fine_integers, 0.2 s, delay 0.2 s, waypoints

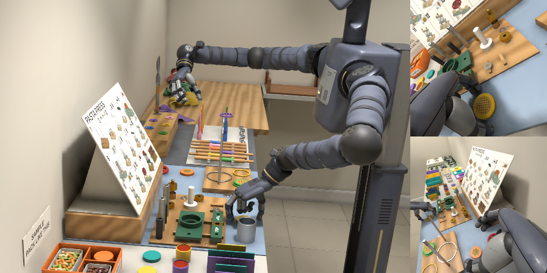R 541 -214 1057, -46 51 -73, 74 67 0, 62, tips 15 8 124, 24 85 125, 6 86 125, -10 40 66, -22 39 60. L 390 245 821, 1 0 -100, -100 -1 -1, 66, tips 15 -7 124, 24 -87 125, 6 -87 125, -10 -40 66, -21 -39 60. Base. Camera 651 1634 1521, -9 -95 -31, -100 7 6
54125,-21380,105729,-9866,-22202,-3901,6235,1515,791,12445,2359,8491,12536,641,8560,12472,-1020,4012,6610,-2167,3868,5973,39017,24525,82074,-22266,22064,-169,6570,1516,-665,12436,2385,-8748,12538,604,-8723,12531,-987,-3991,6633,-2127,-3910,5961,0,0,0

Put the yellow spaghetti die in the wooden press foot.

54126,-21387,105731,-9864,-22203,-3906,6239,1497,788,12447,2451,8487,12527,638,8578,12475,-1028,4102,6589,-2138,3865,5984,39040,24509,81265,-22155,22149,-68,6603,1533,-670,12426,2401,-8774,12533,608,-8780,12529,-974,-4003,6624,-2142,-3917,5945,0,0,1
